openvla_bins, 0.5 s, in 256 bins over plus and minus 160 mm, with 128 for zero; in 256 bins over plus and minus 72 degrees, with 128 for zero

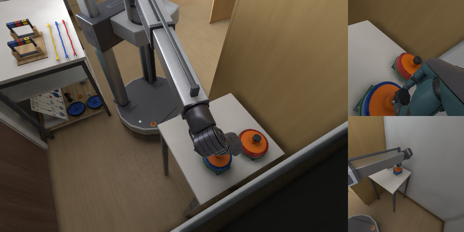R 184 124 680, -2 54 84, 90 -36 25, 9, tips 15 24 122, 15 64 122, 7 32 70, -8 28 65, -17 31 57. Base. Camera 1528, 2 -54 -84

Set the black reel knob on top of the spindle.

128 132 131 128 128 128 0 128 128 128 128 128 128 128 128 128 128 128 128 128 128 128 128 128 128
